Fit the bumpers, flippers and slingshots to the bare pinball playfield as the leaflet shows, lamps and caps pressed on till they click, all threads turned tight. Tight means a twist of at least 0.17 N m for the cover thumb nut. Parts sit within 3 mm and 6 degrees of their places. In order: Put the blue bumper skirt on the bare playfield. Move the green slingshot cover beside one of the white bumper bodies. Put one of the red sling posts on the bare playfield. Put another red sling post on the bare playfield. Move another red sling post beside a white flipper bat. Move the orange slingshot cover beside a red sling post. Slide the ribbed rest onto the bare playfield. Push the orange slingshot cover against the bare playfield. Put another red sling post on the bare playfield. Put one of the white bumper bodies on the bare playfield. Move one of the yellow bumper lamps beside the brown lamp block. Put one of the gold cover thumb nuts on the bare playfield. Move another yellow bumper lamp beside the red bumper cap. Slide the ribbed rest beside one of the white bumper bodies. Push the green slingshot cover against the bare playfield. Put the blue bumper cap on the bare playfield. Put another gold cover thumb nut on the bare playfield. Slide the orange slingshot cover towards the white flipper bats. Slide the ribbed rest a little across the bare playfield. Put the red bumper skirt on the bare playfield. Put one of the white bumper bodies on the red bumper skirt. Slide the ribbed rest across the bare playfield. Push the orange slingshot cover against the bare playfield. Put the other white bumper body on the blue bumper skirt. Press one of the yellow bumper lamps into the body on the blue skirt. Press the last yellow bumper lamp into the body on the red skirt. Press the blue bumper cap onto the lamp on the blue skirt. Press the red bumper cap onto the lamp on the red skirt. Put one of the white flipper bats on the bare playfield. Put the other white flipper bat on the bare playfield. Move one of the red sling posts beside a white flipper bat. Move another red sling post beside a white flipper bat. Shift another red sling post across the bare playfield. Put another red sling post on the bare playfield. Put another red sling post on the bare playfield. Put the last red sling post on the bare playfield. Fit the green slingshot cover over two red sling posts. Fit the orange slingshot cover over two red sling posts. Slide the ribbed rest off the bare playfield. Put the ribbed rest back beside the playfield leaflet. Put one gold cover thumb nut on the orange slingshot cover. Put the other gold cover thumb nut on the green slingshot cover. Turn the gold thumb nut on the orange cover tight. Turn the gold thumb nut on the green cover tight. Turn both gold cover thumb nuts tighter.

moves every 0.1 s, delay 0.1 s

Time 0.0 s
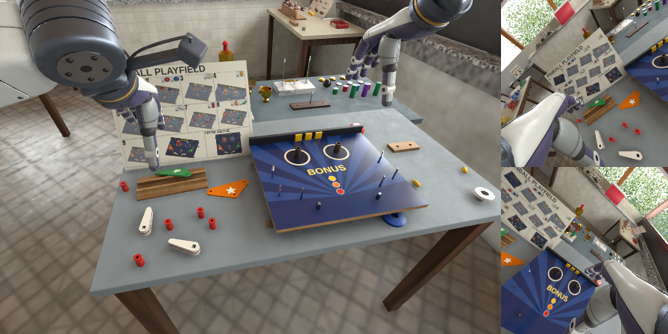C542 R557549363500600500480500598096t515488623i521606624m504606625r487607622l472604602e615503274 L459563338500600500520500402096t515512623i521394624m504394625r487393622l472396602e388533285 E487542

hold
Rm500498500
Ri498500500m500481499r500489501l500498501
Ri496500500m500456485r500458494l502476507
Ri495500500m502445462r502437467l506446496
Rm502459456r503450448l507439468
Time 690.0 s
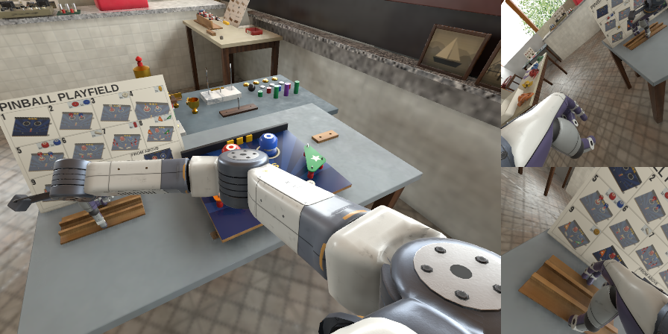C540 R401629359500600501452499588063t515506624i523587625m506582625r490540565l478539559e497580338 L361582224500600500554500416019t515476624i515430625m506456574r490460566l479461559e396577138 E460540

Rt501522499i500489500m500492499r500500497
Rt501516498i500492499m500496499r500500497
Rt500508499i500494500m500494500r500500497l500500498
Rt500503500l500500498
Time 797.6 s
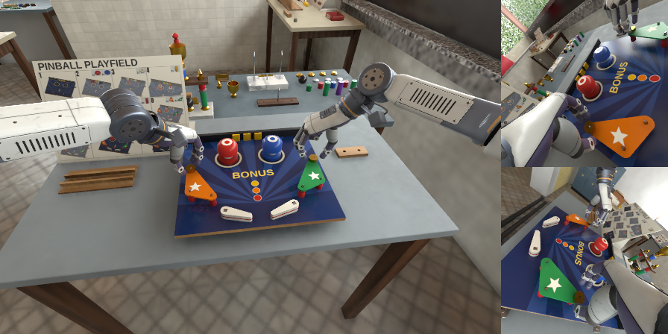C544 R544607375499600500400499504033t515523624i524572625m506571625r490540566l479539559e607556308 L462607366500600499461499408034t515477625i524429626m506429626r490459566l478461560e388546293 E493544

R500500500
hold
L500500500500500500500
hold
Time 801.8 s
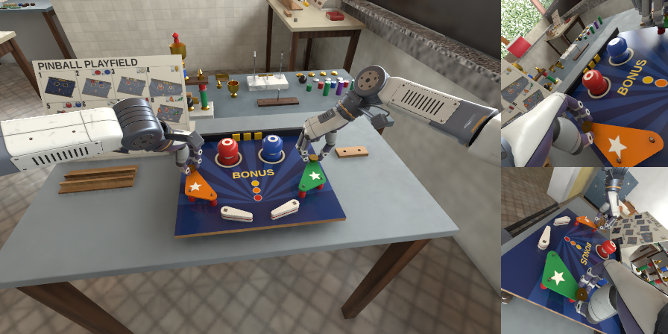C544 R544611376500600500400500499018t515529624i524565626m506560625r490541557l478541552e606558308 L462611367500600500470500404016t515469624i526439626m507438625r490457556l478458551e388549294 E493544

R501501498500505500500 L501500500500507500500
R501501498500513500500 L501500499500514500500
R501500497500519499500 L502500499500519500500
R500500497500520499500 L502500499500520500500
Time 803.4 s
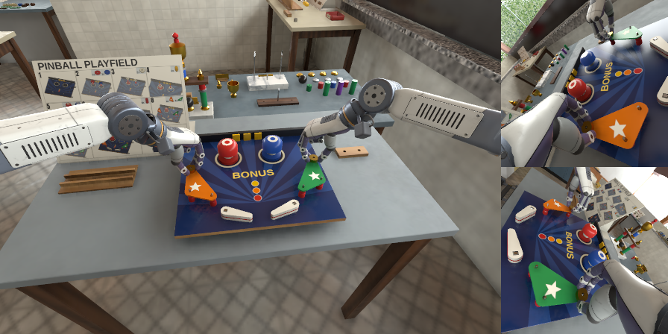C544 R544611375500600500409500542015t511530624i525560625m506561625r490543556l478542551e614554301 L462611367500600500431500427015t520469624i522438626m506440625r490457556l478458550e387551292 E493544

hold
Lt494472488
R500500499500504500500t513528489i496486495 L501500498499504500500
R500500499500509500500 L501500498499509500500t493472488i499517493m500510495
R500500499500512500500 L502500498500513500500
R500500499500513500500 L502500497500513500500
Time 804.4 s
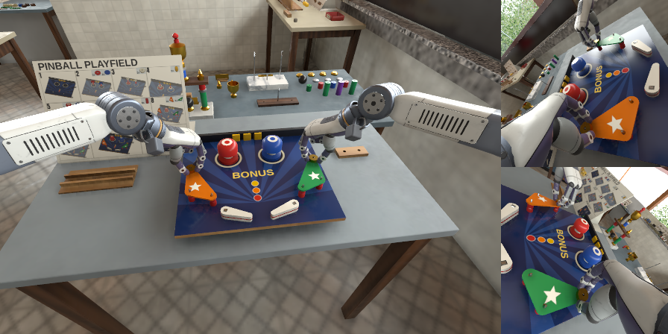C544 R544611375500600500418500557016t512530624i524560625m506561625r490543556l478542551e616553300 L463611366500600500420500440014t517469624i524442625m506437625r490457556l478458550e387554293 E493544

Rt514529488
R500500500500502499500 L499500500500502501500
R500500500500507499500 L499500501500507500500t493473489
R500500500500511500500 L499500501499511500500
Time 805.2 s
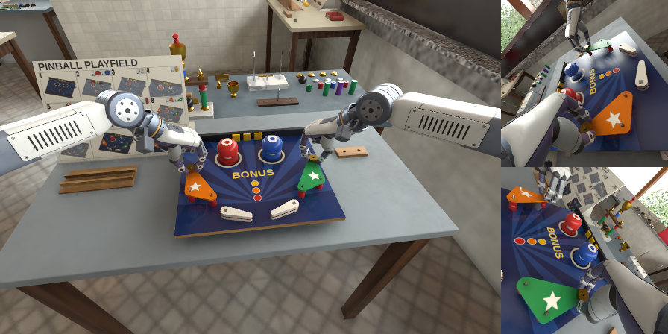C544 R544611376500600501428500570016t513530624i524560625m506562626r490543556l478542551e616552299 L462611366500600500411500455014t519468624i524441625m506437625r490457556l478458550e389557295 E493544

R501501501
hold
R501501501499502500500 L498500503t492477491i498509497m499513495
R501501501499506500500 Lt496490497i499504499m500506498
R501501502500510500500t514529488m499484492 Lt500501500i500499500m500499500
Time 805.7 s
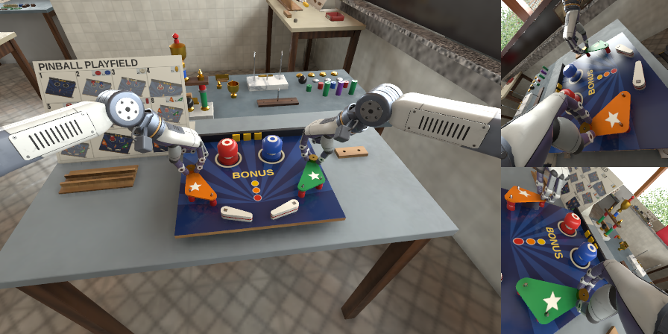C544 R544611375500600500429500570016t513530624i524560625m506562626r490543556l478542551e616551300 L463611366500600500411500455014t518468624i523442625m506437626r490457556l478458550e389557295 E493544

R501501502500513500500 Lt500503500i500497500m500497500
R502500502500514500500 Lt499504500i500496500m500496500
R501500501500511501500 Lt497511500i500488500m500490500r500502504l500502503
Ri497484494m501488495 Lt496511500i500487500m500493500r500501503l500501503
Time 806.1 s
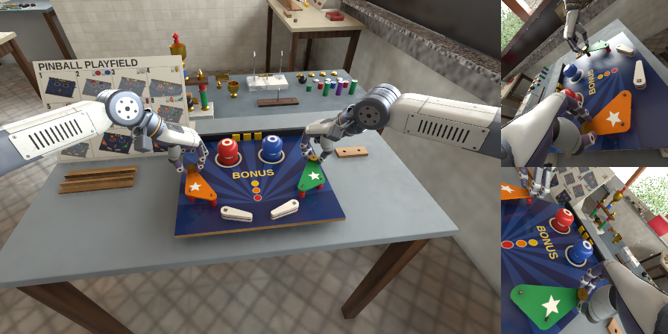C544 R544611376501600500440500580015t513530624i524561625m504560624r490543556l478542551e617550299 L462611367500600500411500455023t519472624i524437625m507433626r490457556l478458551e389557295 E493544

Lt497506500i500490500r500502507l501502505
Lt498501500i500497500r500501504l501501503
Li500501500r500500504l501502503
R499501500500503500500 Lr500500502l501501503
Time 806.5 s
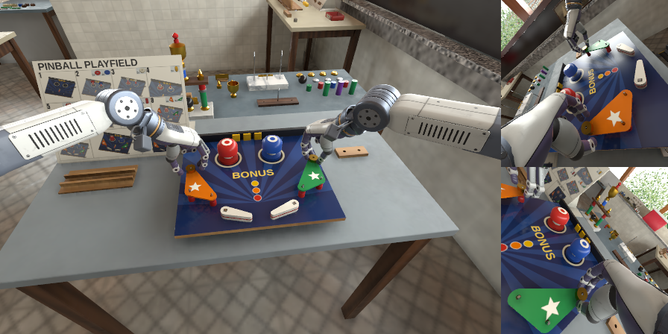C544 R544611376500600500442500581016t513530624i524562626m506560625r490543556l478542551e617550299 L462611367500600500410500455039t515480624i524426625m507427626r490459563l479461556e389557295 E493544

R499501500500507500500 Lr500500502
R499501500500511500500t516530487i496483493e499496501 Lr500500502
R499501500500514500500 Lr500500502l500500501
R499500500500513501500 Lr500501501l500500501
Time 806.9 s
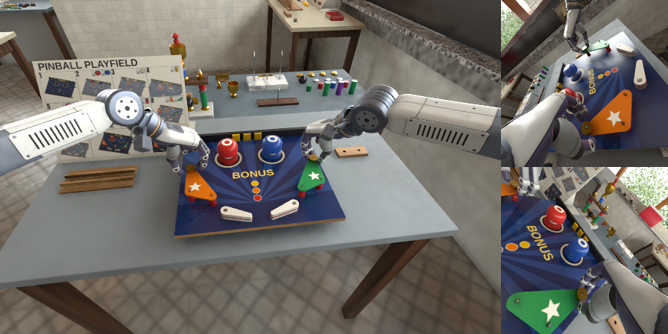C544 R545612376501600501451500587015t512530624i523562626m506558624r490543556l478542551e616550299 L462611367500600500410500455038t515480624i524427625m507427626r490459565l479461559e389557295 E493544

Rt517530487m500491496 Lr500501501
hold
R497500498
hold
Rt513526490i498484494m499494497 Lt500503500i500496500m500496499
Rt507511497i499493498m500497499 Lt500515500i500484500m500484499
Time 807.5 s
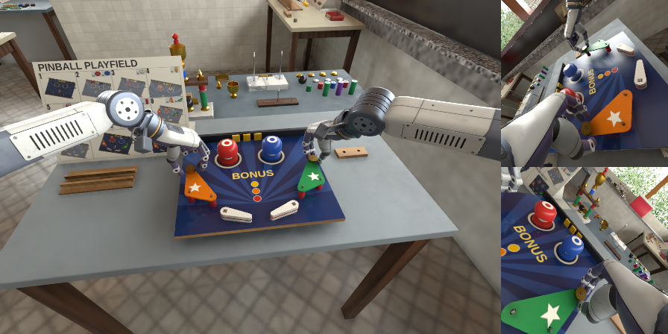C544 R545612376500600501457500590015t512530624i522563626m506557624r490543556l478542551e616550299 L462611366500600500410500455039t515480624i524426625m507426625r490460566l479461559e389557295 E493544

Rt500499500i500501500m500501500 Lt500516500m500485500
Rt500497500i500503500m501503500 Li500489500
Rt501495500i500505500m500504500
Rt503487500i500514499m500515500r500499502l500499503 Lt500501500
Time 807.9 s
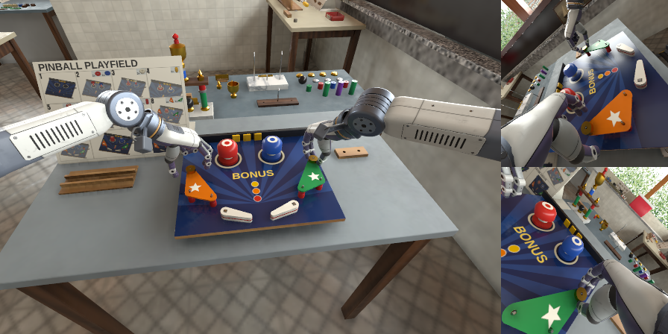C544 R545612376500600501457500590020t510528624i522565626m506560624r490543556l478542551e616550299 L462611367500600500410500455069t515495624i524411625m507411625r490460566l479461559e389557295 E493544

Rt505473500i501523500m500529500r500498506
Rt506471499m500526500r500499505l501498506
Rt506476498m500516500r500499503l500499504
Rt501496500m500504501r500500502l500500503
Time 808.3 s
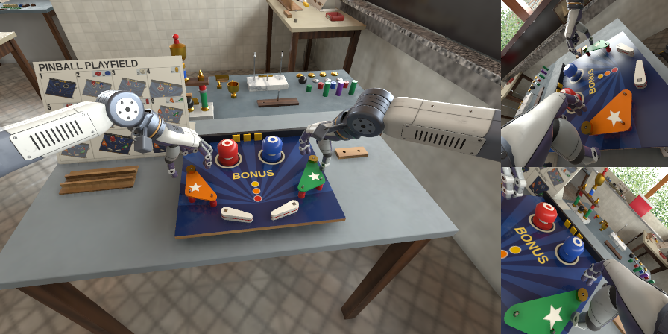C544 R544612376500600500457499590073t516500624i523588626m506588625r490541561l478540556e616550299 L462611367500600500410500455070t515496624i524411625m507411625r490460566l479461559e389557295 E493544

Rt500506501r500500502l500500502
Rt498509501m500499500r500500502
Rr500500502
Rr500500502l501500501
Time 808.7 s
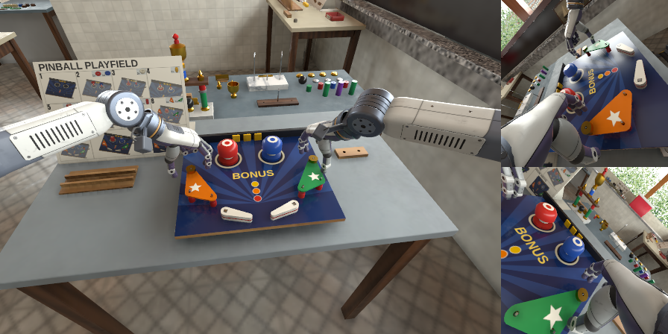C544 R544612376500600500457499590070t515503624i523589626m506589625r490541564l478540558e616550299 L462611367500600500410500455070t515496624i524411625m507411625r490460566l479461559e389557295 E493544

L500499500
R500495500t500501500r500499501 L500493500
R500487500r500499501l500499501 L500484500
R500472500 L498469499
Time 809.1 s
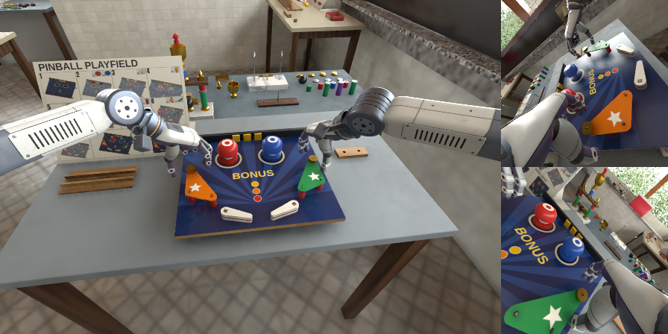C544 R544610376500600501457499590069t515504624i523589626m506589625r490540566l479539559e617549299 L462609366500600500410500455070t515496624i524411625m507411625r490460566l479461559e389556295 E493544

R500458499e500483497 L496454497e496475497
R503448497e501478495 L490446492
R506445494 L484445486500499500500
R514449487499502500500 L478453481500491500500
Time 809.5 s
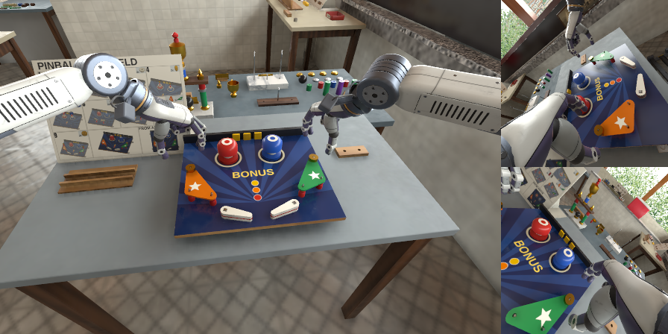C544 R545591375500600501457499590069t515504624i523589626m506589625r490540566l479539560e618541297 L459589364500600500411500455070t515496624i524411625m507411625r490460566l479461559e386546292 E493544

R522456479499504499500 L473464477500482500500
R531469471500507499500 L468477473499472500500
R537480465500510500500 L465484470500466500500
R540492462500511500500 L461491466500463500500
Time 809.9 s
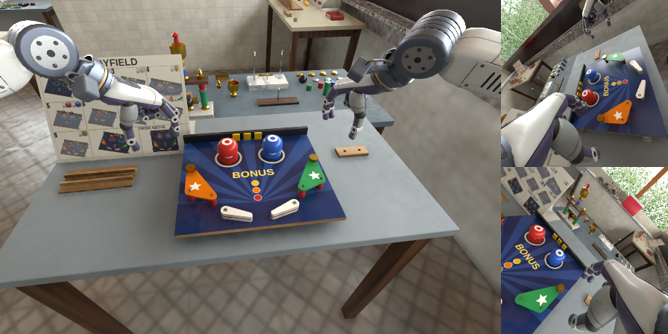C544 R556577364500600501465499594069t515504624i523589626m506589625r490540566l479539560e626540286 L447578354500600500430500428070t515496624i524411625m507411625r490460566l479461559e374540278 E493544

R541497462499510500500 L457495463500463500500
R539502464499509500500 L454499462499465500500e475498448
R537506467499508500500 L453500462499466500500
R526512476500506500500 L456502464499468500500
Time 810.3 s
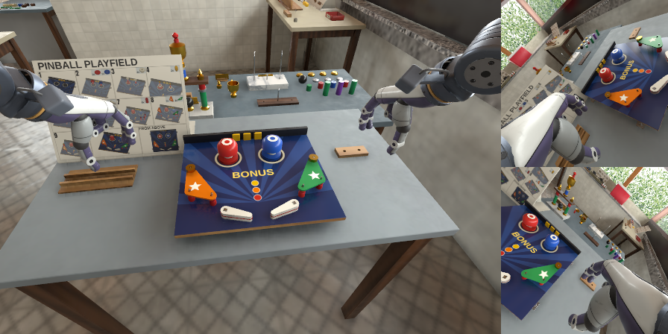C544 R573578348500600501479499598069t515504624i523589626m506589625r490540566l479539560e635546268 L427577338500600501477501403070t515496624i524411625m507411625r490460566l479461559e364539257 E493544

R513515488 L461504467500470500500
R503513497 L473510478499479500500
L485516490
L495515498
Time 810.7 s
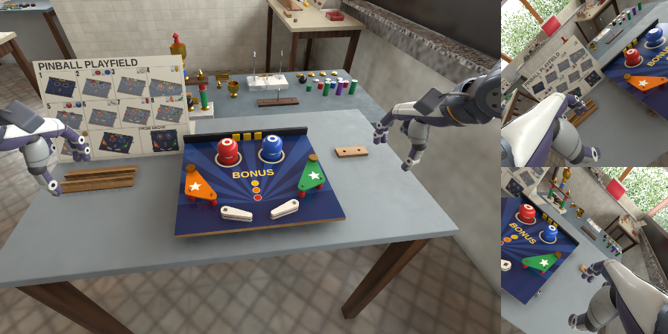C544 R574582347500600501480499598069t515504624i523589626m506589625r490540566l479539560e637549263 L418580330501600501501501400070t515496624i524411625m507411625r490460566l479461559e360544246 E493544

hold
hold
L500500499
hold
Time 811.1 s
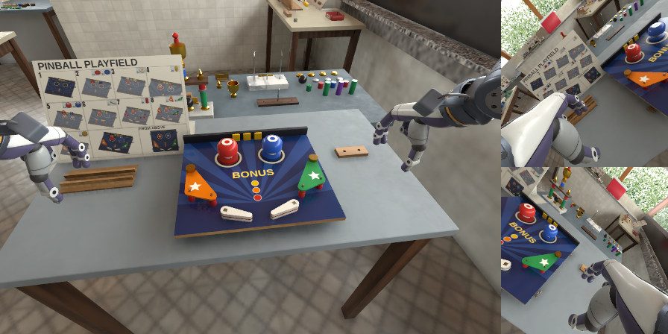C544 R574582347500600501480499598069t515504624i523589626m506589625r490540566l479539560e636549264 L417582330500600500500500400070t515496624i524411625m507411625r490460566l479461559e360544246 E493544

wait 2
L500500501
hold
L500499502501501500500e500506502
L500499502e499508501
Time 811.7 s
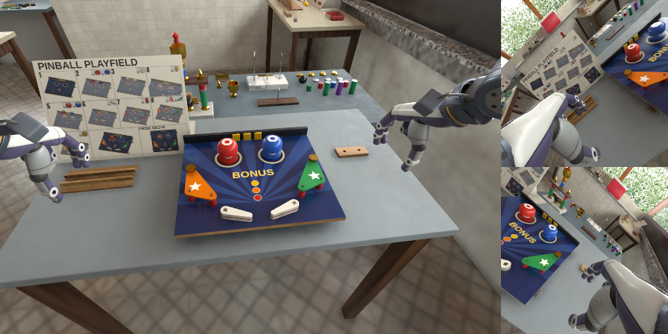C544 R574582347500600501480499598069t515504624i523589626m506589625r490540566l479539560e636549264 L417582330500600500500500400070t515496624i524411625m507411625r490460566l479461559e360545246 E493544

L499500503e499509502
L498499503500501499500e500507502
L497499503e499510501
L495499503501501499500e500512501
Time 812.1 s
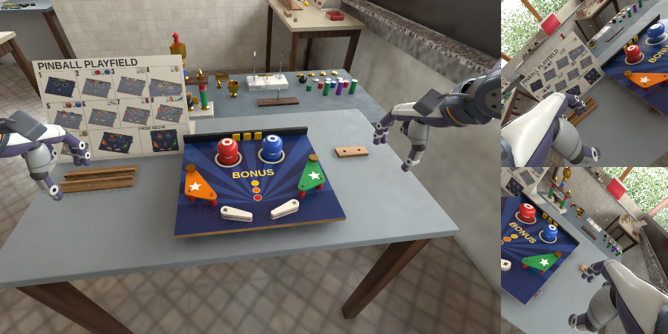C544 R574582347500600501480499598069t515504624i523589626m506589625r490540566l479539560e636549264 L416581332501600501498501400070t515496624i524411625m507411625r490460566l479461559e359548246 E493544

L494499503e499513500
L493499503e499513500
Re501502500 L491499502501501499500e500515499
Re501502500 L489500502e499516497
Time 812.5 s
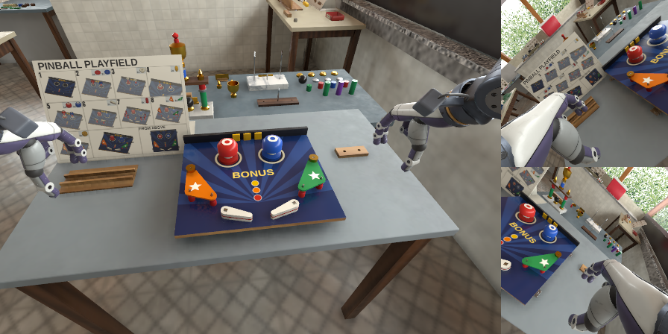C544 R574581347500600501480499598069t515504624i523589626m506589625r490540566l479539560e636549264 L414580333502600502498502400070t515496624i524411625m507411625r490460566l479461559e359553246 E493544

L487499501500499499500e500516496
L486500500e500515496
L484500499500498500500e500514494
L482501499e500513493
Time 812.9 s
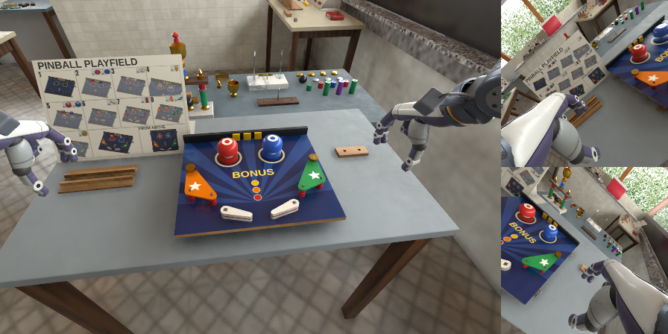C544 R574582347500600501480499598069t515504624i523589626m506589625r490540566l479539560e636549264 L408581333503600502499502400070t515496624i524411625m507411625r490460566l479461559e359560244 E493544

L480501498500498500500e500515492
L479501496500498500500e500514490
L479501495500497500500e500512489
L478501495500497500500e500509489
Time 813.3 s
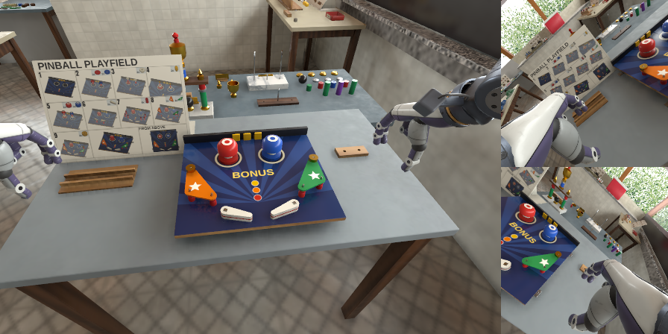C544 R574582347500600501480499598069t515504624i523589626m506589625r490540566l479539560e636549263 L400581332503600502502502400070t515496624i524411625m507411625r490460566l479461559e359565240 E493544

L478501494499497501500e500509490
L479501494499497501500e500508490
L480501493499497501500e501507492
L480501493499497501500e500506490
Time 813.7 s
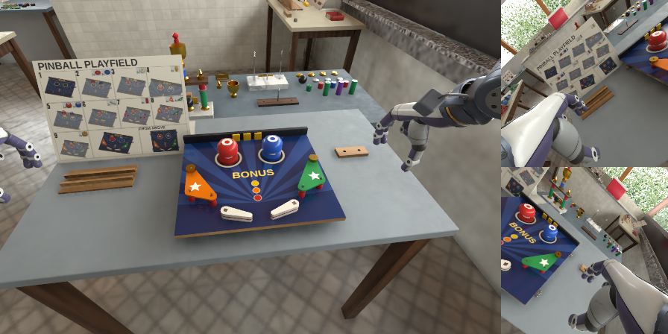C544 R574582347500600501480499598069t515504624i523589626m506589625r490540566l479539560e636549264 L392582329502600501506501400070t515496624i524411625m507411625r490460566l479461559e359568236 E493544

L482500493499497501500e500504491
L485501494499498501500e500504492
L487500494499498501500e500503493
L489500495e500502494
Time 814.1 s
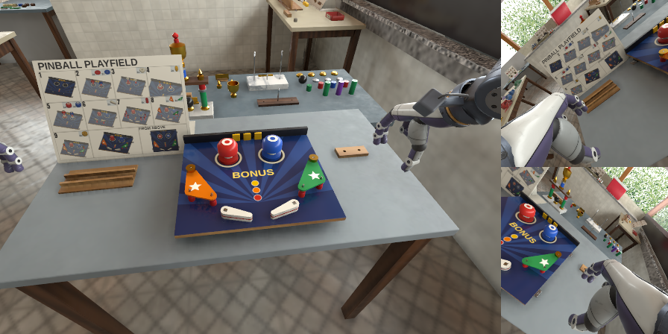C544 R574582347500600501480499598069t515504624i523589626m506589625r490540566l479539560e636549264 L386582327501600500509500400070t515496624i524411625m507411625r490460566l479461559e359569233 E493544

L491500496500499501500e501502497
L494500497500499501500
hold
hold
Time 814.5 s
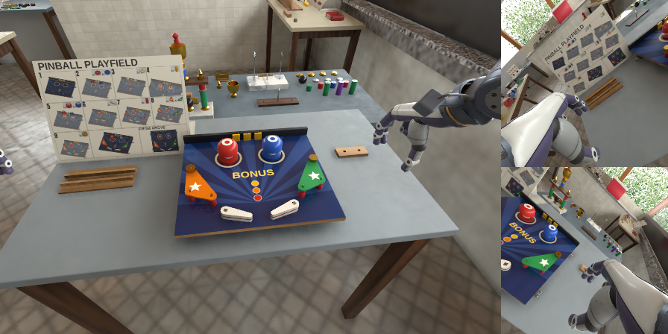C544 R574582347500600501480499598069t515504624i523589626m506589625r490540566l479539560e636549264 L383582326500600500510500401070t515496624i524411625m507411625r490460566l479461559e359570232 E493544

L500500500
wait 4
R500500501
R500499501500499499500
R500498501
R499498502500499499500
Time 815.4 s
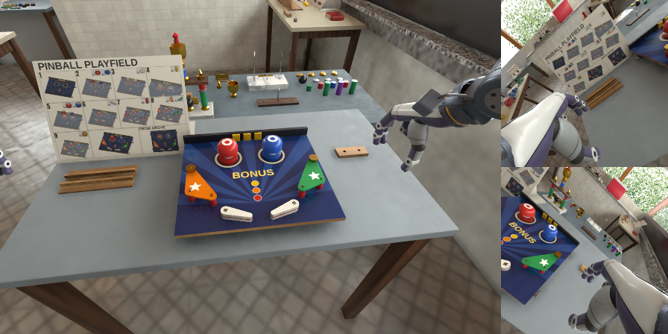C544 R574582347501600501479500598069t515504624i523589626m506589625r490540566l479539560e636549264 L383582326500600500510500401070t515496624i524411625m507411625r490460566l479461559e359570232 E493544

R499498502500499499500
R498498503501499499500e499504506
R499497503501499499500e499507506
R499498503500499499500e499507506
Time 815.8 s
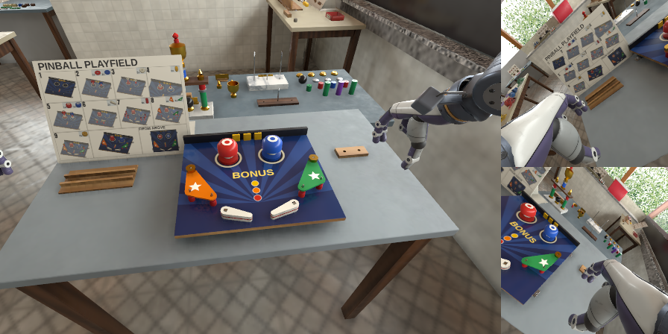C544 R574581348502600501478499598069t515504624i523589626m506589625r490540566l479539560e636550266 L383582326500600500510500401070t515496624i524411625m507411625r490460566l479461559e359570232 E493544

R499497503500499499500e498504507
R499497503501499499500e499506506
R500497503501499499500e499508506
R500498502e498511505 Le500501500
